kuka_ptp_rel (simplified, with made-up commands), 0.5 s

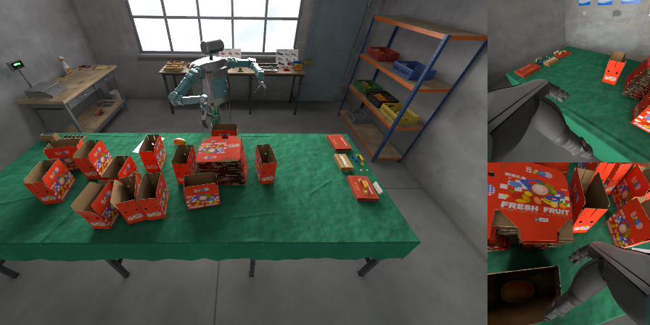R joints -4 64 -2 125 54 -95 129, 345 -382 324, 21 50 -84, -3 -86 -51, 96, tips 16 -11 123, 22 105 124, 4 105 126. L joints 51 78 -62 113 84 -38 51, 441 271 400, -6 -62 -78, -99 -7 14, 96, tips 15 12 123, 21 -106 124, 4 -106 125. Torso joints 505. Base. Camera 1616 -1475 1322, -46 58 -67, 78 63 1

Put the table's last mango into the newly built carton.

R: PTP_REL {A1 -37.95, A2 -15.92, A3 33.71, A4 4.69, A5 -10.78, A6 14.11, A7 -26.60}
